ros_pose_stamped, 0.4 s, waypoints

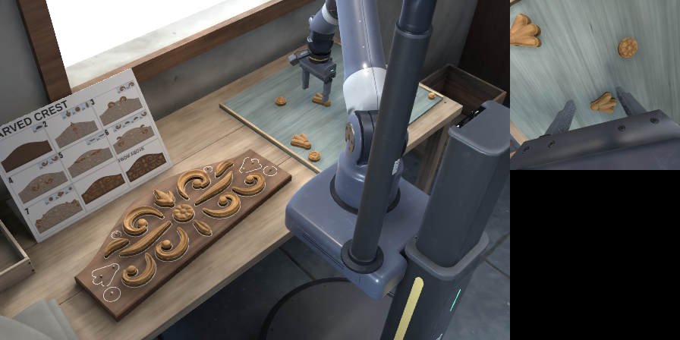R 492 -297 75, -1 1 -100, 100 -4 -1, 78. Base. Camera -435 801 1136, 53 -48 -70, -67 -74 0
pose: {position: {x: 0.4917, y: -0.2970, z: 0.0754}, orientation: {x: -0.722, y: -0.692, z: -0.001, w: 0.006}}
gripper: {position: 0.0778}
base: {forward: 0.0000, left: 0.0000, turn_left: 0.000}

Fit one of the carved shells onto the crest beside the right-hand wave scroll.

pose: {position: {x: 0.4961, y: -0.3442, z: 0.0622}, orientation: {x: -0.722, y: -0.691, z: 0.001, w: 0.003}}
base: {forward: 0.0001, left: -0.0002, turn_left: 0.000}
